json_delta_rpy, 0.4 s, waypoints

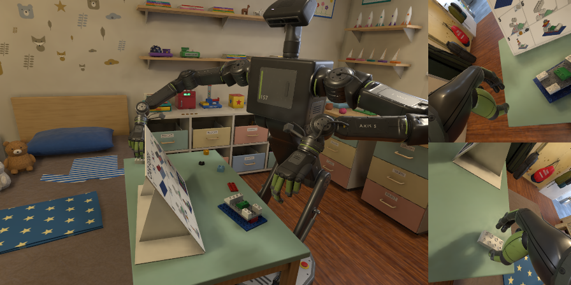R 420 -502 50, 0 0 -100, 71 71 0, 48, tips 15 16 124, 23 78 125, 6 79 125, -10 40 66, -21 39 60. L 373 248 157, -1 1 -100, -99 15 1, 30, tips 15 -24 124, 23 -69 125, 7 -70 126, -10 -40 66, -22 -39 59. Base. Camera 977 558 553, -66 -67 -35, -72 69 4

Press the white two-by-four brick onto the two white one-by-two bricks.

{"right": {"position": {"x": 1.0, "y": -0.5, "z": -28.5}, "rotation": {"roll": -0.1, "pitch": 0.0, "yaw": -0.1}, "grip": 0.35, "thumb": {"thumb_x": 0.5, "thumb_y": 8.5, "thumb_z": -1.0}, "index": {"index_x": 0.0, "index_y": -3.0, "index_z": 0.0}, "middle": {"middle_x": 0.0, "middle_y": -3.0, "middle_z": -0.5}, "ring": {"ring_x": 0.0, "ring_y": 0.0, "ring_z": -1.5}, "little": {"little_x": 0.0, "little_y": 0.0, "little_z": -1.5}}, "left": {"position": {"x": 0.4, "y": 0.1, "z": -0.4}, "thumb": {"thumb_x": -0.4, "thumb_y": 0.1, "thumb_z": 0.1}, "index": {"index_x": 0.0, "index_y": -0.1, "index_z": 0.0}, "middle": {"middle_x": 0.0, "middle_y": -0.1, "middle_z": 0.0}, "ring": {"ring_x": 0.0, "ring_y": 0.5, "ring_z": -0.3}, "little": {"little_x": 0.1, "little_y": 0.7, "little_z": -0.8}}, "base": {"forward": 0.0, "left": -0.1, "turn_left": 0.0}}
